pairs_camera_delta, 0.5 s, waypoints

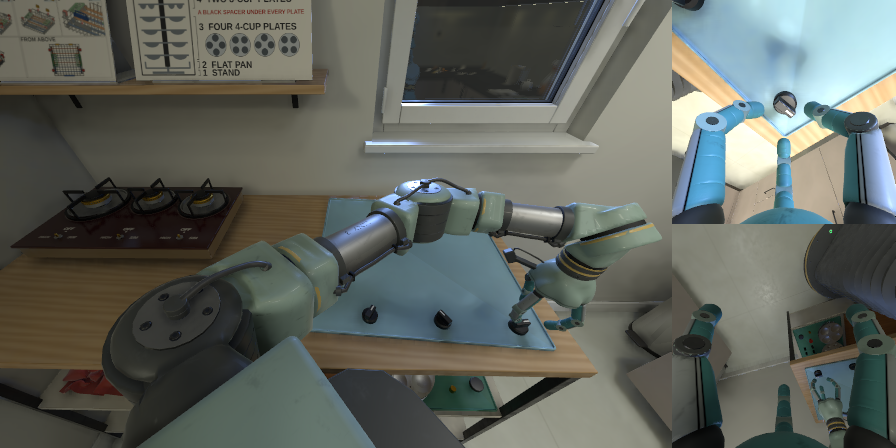R 451 276 67, 0 76 64, -64 -50 59, 142, tips 0 -82 147, 71 41 147, -71 41 147. L 418 190 526, 0 76 65, 23 -63 74, 53, tips 0 34 147, 29 -17 147, -30 -17 146. Base. Head 50 40. Camera 558, 0 -76 -65

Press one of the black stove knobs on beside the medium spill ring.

R: position x=-1 y=+0 z=+0 rotation rx=+0.0 ry=+0.1 rz=-0.1 index index_x=+0 index_y=+0 index_z=+0 | L: position x=+0 y=+34 z=+31 grip=-4 thumb thumb_x=+0 thumb_y=-4 thumb_z=+0 index index_x=-3 index_y=+2 index_z=+0 middle middle_x=+3 middle_y=+2 middle_z=+0 | base forward=+0 left=+0 turn_left=+0.0 | head pan=-0.2 tilt=+0.0
